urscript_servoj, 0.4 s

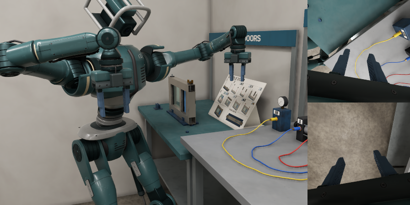R joints 124 63 -106 111 -71 98 64, 399 -294 333, 0 0 -100, 29 96 0, 64. L joints 119 80 -98 104 -80 108 -54, 379 426 331, 0 0 -100, 98 18 0, 40. Torso joints 395. Base. Camera 1090 -792 546, -71 67 -22, 70 72 -4
servoj([2.1633, 1.1049, -1.8563, 1.9343, -1.2363, 1.7095, 1.1094]) # right
rq_move(107) # right
servoj([2.0731, 1.3977, -1.7135, 1.8226, -1.3932, 1.8912, -0.9421]) # left
rq_move(163) # left
set_torso([0.395])
set_base([0.000, 0.000, 0.0000])

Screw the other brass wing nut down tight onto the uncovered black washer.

servoj([2.0413, 1.4552, -1.6816, 1.5618, -1.5245, 1.9296, -1.2792]) # left
set_base([0.000, 0.000, 0.0003])
